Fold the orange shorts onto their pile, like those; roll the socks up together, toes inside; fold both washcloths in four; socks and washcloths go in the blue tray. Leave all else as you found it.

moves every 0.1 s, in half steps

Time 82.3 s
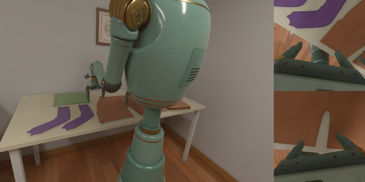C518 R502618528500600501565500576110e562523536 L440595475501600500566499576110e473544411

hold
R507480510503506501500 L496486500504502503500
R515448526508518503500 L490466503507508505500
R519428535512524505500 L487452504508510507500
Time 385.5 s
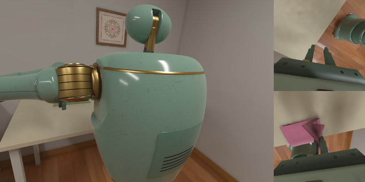C518 R505613500521597515579474556008e562534486 L402596433501600500576500435031e382546364

R479508484507500488500
R473508482511500486500
R476508483511500486500
R478510482511500486500
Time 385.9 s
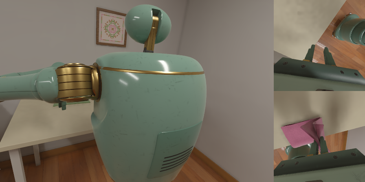C518 R500615497530593521576463554008e550535485 L402596433501600500576500436031e382546364

R477510480511500486500
R479512484509500487500
R480516486509500487500
R482518486509500487500
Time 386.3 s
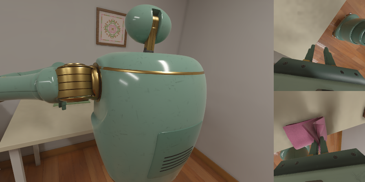C518 R495618493540588528572452550008e538536482 L402596433500600500576500435031e382546364

R482516486510500488500
R481518485510500488500
R481518485508498489500
R485522487507498488500
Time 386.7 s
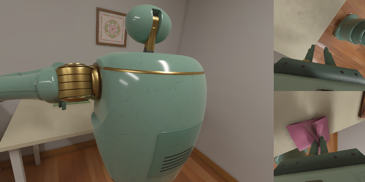C518 R492622491547582533567443547008e527540477 L402596433500600500576500435031e382546364

R486528489508500489500
R488530490508500489500
R488526490508500489500
R492516493
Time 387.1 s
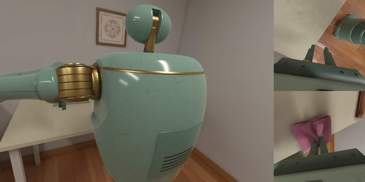C518 R488628488554575538561434543008e518546471 L402596433500600500576500435031e382546364

hold
hold
hold
hold
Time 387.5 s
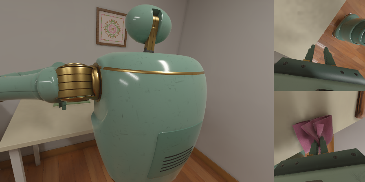C518 R488629488555575538561433543008e518547470 L402596433501600500576500435031e382546364

hold
R496500495501500497500
R489502492503500496500
R486504489505500496500
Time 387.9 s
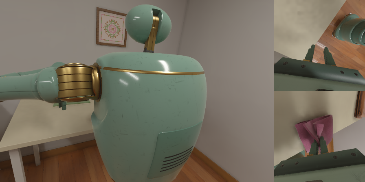C518 R486629487556573539560432542008e516548468 L402596433501600500576500436031e382546364

R488502490
R495500494
R498500496
hold
hold
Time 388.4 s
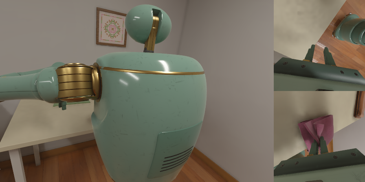C518 R485630486556572540559431541008e514549466 L402596433501600500576500435031e382546364

hold
hold
R504494505502500499507
R508490507501500497522
R510488506
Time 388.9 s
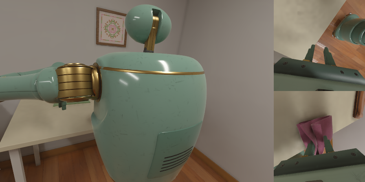C518 R485629486557572540559431541028e514549467 L402596433501600500576500435031e382546364

R511488504500500500515
R509490505
R510490506500500500515
R510488506
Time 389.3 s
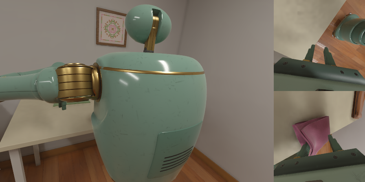C518 R487627487557572540559430541058e516546469 L402596433501600500576500435031e382546364

R507488505
R498488496
R488486488
R481486485
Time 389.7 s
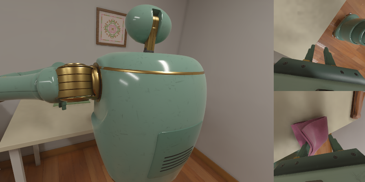C518 R487624487557572540559430541060e516544469 L402596433501600500576500435031e382546364

R480486486
R480488487
R482488486
R481486485
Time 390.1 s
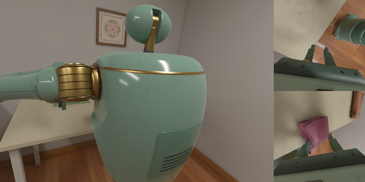C518 R483621484557572540559430541060e512543467 L402596433501600500576500435031e382546364

R482484486499500503500
R483476488495500507500
R487466491491500513503
R489462492488500517500
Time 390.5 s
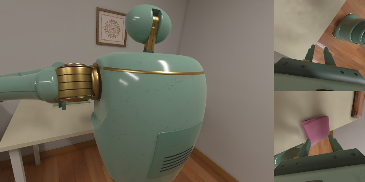C518 R479616482553576537562435544062e512538468 L402596433501600500576500435031e382546364

R492464493486500518500
R496474497484494517500
R504484503481486516500
R506486508480482519500
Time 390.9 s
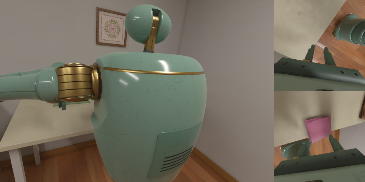C518 R478611481540586530567450554063e521533475 L402596433501600500576500435031e382546364

R508486507480482519500
R507486505480484519500
R504486505480484519503
R505484506480482519500
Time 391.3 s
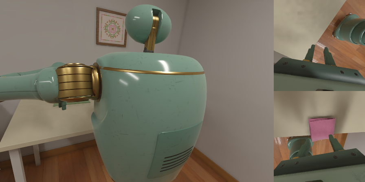C518 R479607482524595521565469569066e534533481 L402596433501600500576500435031e382546364

R507484505480482519500
R509486505482482518500
R506484504482482518500
R506484504480484519500
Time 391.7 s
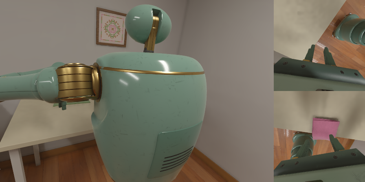C518 R480604484508599509557488581066e547536484 L402596433501600500576500435031e382546364

R506486504479484517500
R504490503489490510500
R503496501497498504500
hold
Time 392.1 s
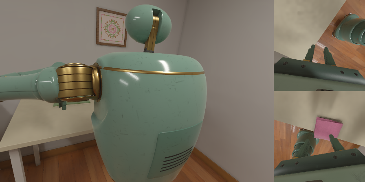C518 R481602484500600500551500586066e553537485 L402596433501600500576500436031e382546364

hold
R508506494508490503503
R514512488518480505500
R518512487522478505500
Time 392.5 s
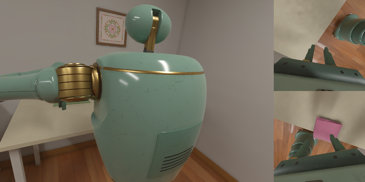C518 R483604483498600507545495589069e556538485 L402596433501600500576500435031e382546364

R518512487522478505500
R518514487521476506500
R516514488521476506504
R515512486521478506500
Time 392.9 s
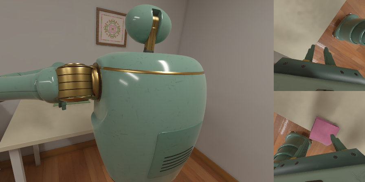C518 R486607481491597522529481594073e561541485 L402596433501600500576500435031e382546364

R515512486522478505500
R516512488522476505500
R516510488521476506504
R517510485521478506500
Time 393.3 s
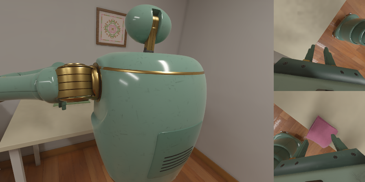C518 R490609478482592535513467593077e566544485 L402596433501600500576500435031e382546364

R515510486521478506500
R515512486521478506500
R515512486523478506503
R515510486523478506500
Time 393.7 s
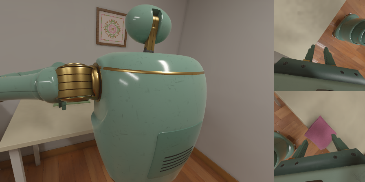C518 R493612475472584546500452588080e571549483 L402596433501600500576500435031e382546364

R514510484521478506500
R518518487524482504500
R519524489528486502503
R518524491528488502500
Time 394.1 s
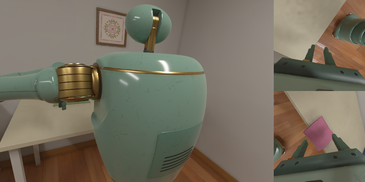C518 R496615472463575554490439578083e575555481 L402596433501600500576500435031e382546364

R518524491528490502500
R518524491528490502500
R517524489528490502500
R517524489528490502500
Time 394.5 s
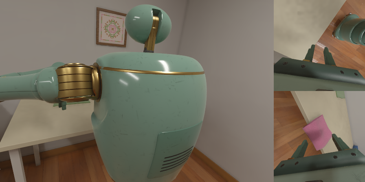C518 R501621470457560567485422560083e576563477 L402596433501600500576500435031e382546364

R517524489528490502504e497528486
R519524489530488501500e496526487
R519524489530488501500
R519524489528490502500e508534476
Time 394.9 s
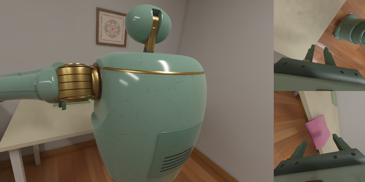C518 R504626468451546574481412543087e576569474 L402596433501600500576500435031e382546364

R515524490526490503500e514536473
R506528499523494506500
R495530509521498512500
R491528513520500513500
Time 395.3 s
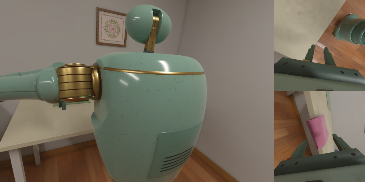C518 R506633468444527579485404522087e576577468 L402596433501600500576500435031e382546364

R491526513517500512500
R495518509
R499506503503500501500
R502500499500500500500
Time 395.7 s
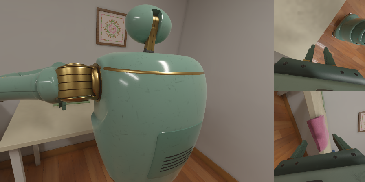C518 R504636470443517580490402514087e574581465 L402596433501600500576500435031e382546364

hold
R500500500500500500508
R495502507
R490504516500500500507
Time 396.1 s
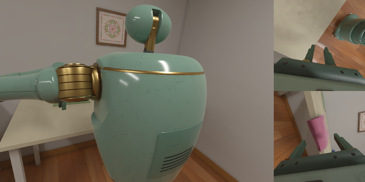C518 R504637470443517580490401514095e574581466 L402596433501600500576500435031e382546364

R487504520
R486504518
R487504520e482492509
R486500522
